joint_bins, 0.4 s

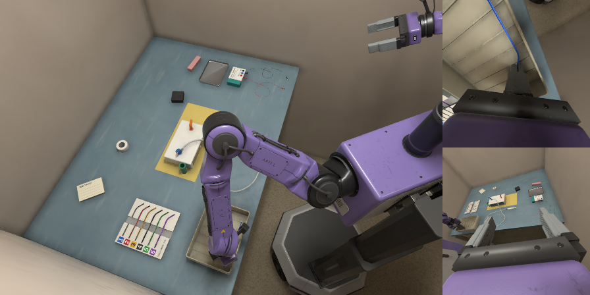R joints 155 80 58 134 111 48 -10, 418 -122 1236, 48 76 -43, 82 -57 -11, 94. L joints 140 38 -77 133 99 -35 -59, 47 527 822, -1 3 -100, -99 -17 0, 2. Torso joints 744. Base. Camera -131 550 1894, 47 -13 -87, -35 -94 -5

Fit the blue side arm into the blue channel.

128 128 128 128 128 128 128 255 127 130 130 124 126 129 131 0 128 128 128 128
